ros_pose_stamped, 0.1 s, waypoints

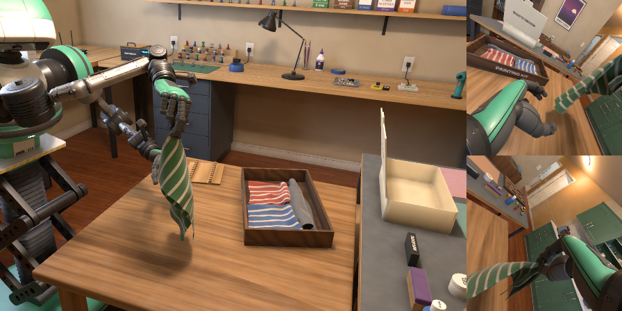R 652 -31 1101, 12 -46 -88, 87 -38 31, 0, tips 15 39 124, 24 52 126, 6 53 125, -10 43 55, -22 42 51. L 540 98 875, 47 -79 -40, -86 -52 1, 60, tips 15 -10 124, 24 -84 125, 6 -85 125, -10 -40 66, -22 -39 60. Base. Camera 1109 -728 1425, -36 84 -42, 91 41 4
right_pose: {position: {x: 0.6519, y: -0.0306, z: 1.1012}, orientation: {x: 0.828, y: 0.505, z: -0.070, w: 0.233}}
right_gripper: {position: 0.0000}
right_thumb: {thumb_x: 0.0146, thumb_y: 0.0394, thumb_z: 0.1245}
right_index: {index_x: 0.0241, index_y: 0.0523, index_z: 0.1262}
right_middle: {middle_x: 0.0063, middle_y: 0.0528, middle_z: 0.1246}
right_ring: {ring_x: -0.0098, ring_y: 0.0433, ring_z: 0.0555}
right_little: {little_x: -0.0221, little_y: 0.0416, little_z: 0.0508}
left_pose: {position: {x: 0.5399, y: 0.0976, z: 0.8753}, orientation: {x: 0.728, y: -0.410, z: 0.476, w: 0.273}}
left_gripper: {position: 0.0601}
left_thumb: {thumb_x: 0.0151, thumb_y: -0.0095, thumb_z: 0.1244}
left_index: {index_x: 0.0237, index_y: -0.0845, index_z: 0.1255}
left_middle: {middle_x: 0.0062, middle_y: -0.0848, middle_z: 0.1250}
left_ring: {ring_x: -0.0098, ring_y: -0.0403, ring_z: 0.0661}
left_little: {little_x: -0.0215, little_y: -0.0390, little_z: 0.0595}
base: {forward: 0.0000, left: 0.0000, turn_left: 0.000}

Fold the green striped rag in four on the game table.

right_pose: {position: {x: 0.6577, y: -0.0366, z: 1.1015}, orientation: {x: 0.837, y: 0.489, z: -0.077, w: 0.231}}
right_gripper: {position: 0.0014}
right_thumb: {thumb_x: 0.0169, thumb_y: 0.0551, thumb_z: 0.1190}
right_index: {index_x: 0.0211, index_y: 0.0416, index_z: 0.1221}
right_middle: {middle_x: 0.0053, middle_y: 0.0479, middle_z: 0.1224}
right_ring: {ring_x: -0.0099, ring_y: 0.0436, ring_z: 0.0553}
right_little: {little_x: -0.0216, little_y: 0.0412, little_z: 0.0515}
left_pose: {position: {x: 0.5656, y: 0.0726, z: 0.8654}, orientation: {x: 0.725, y: -0.363, z: 0.520, w: 0.268}}
left_thumb: {thumb_x: 0.0152, thumb_y: -0.0098, thumb_z: 0.1243}
left_index: {index_x: 0.0232, index_y: -0.0843, index_z: 0.1255}
left_middle: {middle_x: 0.0062, middle_y: -0.0850, middle_z: 0.1250}
left_ring: {ring_x: -0.0098, ring_y: -0.0404, ring_z: 0.0668}
left_little: {little_x: -0.0218, little_y: -0.0390, little_z: 0.0596}
base: {forward: 0.0000, left: 0.0002, turn_left: 0.000}
